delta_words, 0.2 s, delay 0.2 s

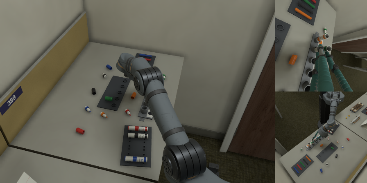R 96 861 1064, 41 74 54, 44 -67 59, 25. Base. Camera 1705, 2 66 75, 100 -3 0

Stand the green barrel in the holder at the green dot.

R down 24 tipaway 0 close 4 B500500500
